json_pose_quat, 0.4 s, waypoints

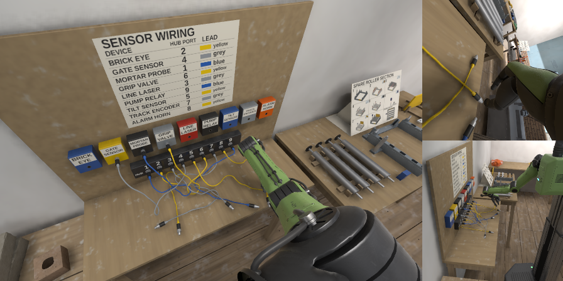R 323 -489 893, -40 28 -88, -58 -82 0, 15, tips 14 26 124, 15 68 125, 7 43 74, -10 40 66. Base. Head -34 46. Camera 116 -46 1625, 58 -39 -72, -56 -83 0
{"arm": {"position": [0.323, -0.489, 0.893], "rotation": [0.074, -0.923, 0.294, 0.238], "gripper": 0.015, "thumb": [0.014, 0.026, 0.124], "index": [0.015, 0.068, 0.125], "middle": [0.007, 0.043, 0.074], "ring": [-0.010, 0.040, 0.066]}, "base": [0.000, 0.000, 0.000], "head": [-0.599, 0.800]}

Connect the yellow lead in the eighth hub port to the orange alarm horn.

{"arm": {"position": [0.323, -0.488, 0.894], "rotation": [0.075, -0.923, 0.294, 0.237], "thumb": [0.015, 0.026, 0.124], "index": [0.015, 0.069, 0.125], "middle": [0.007, 0.043, 0.073]}, "base": [0.000, 0.000, 0.064], "head": [-0.595, 0.798]}
